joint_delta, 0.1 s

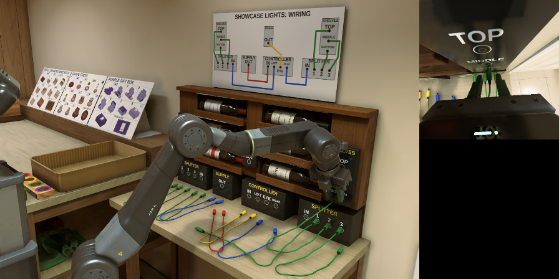R joints 28 43 42 16 67 -30, 699 -352 951, 53 0 -85, -1 -100 0, 30. Torso joints 250. Base. Camera -347 -797 1414, 70 66 -26, 69 -72 1

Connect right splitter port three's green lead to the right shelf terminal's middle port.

R514460548508496483500 B500500500
